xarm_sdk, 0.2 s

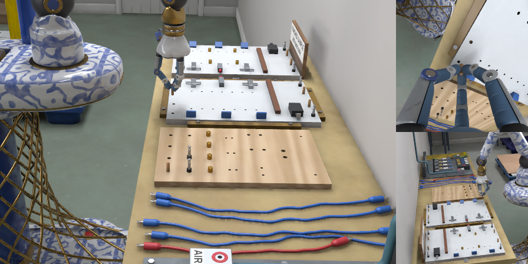R 379 -19 98, -1 0 -100, 100 0 -1, 3, tips 0 -11 146, 7 4 146, -7 4 146. Base. Camera 427 -1410 681, 2 88 -47, 100 -1 2
arm.set_servo_cartesian([378.9, -18.8, 97.5, -179.5, 0.0, 89.8])
arm.set_gripper_position(15)
arm.move_thumb(0.0, -11.0, 145.8)
arm.move_index(7.4, 4.0, 146.3)
arm.move_middle(-7.4, 4.0, 146.3)
base.move(0.0, 0.0, 0.0)

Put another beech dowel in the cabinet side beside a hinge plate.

arm.set_servo_cartesian([379.3, 36.8, 97.3, -179.5, -0.4, 89.8])
arm.set_gripper_position(0)
arm.move_thumb(0.0, -2.6, 141.4)
arm.move_index(-4.6, -2.3, 138.8)
arm.move_middle(4.7, -2.4, 138.8)
base.move(0.2, 0.0, 0.0)
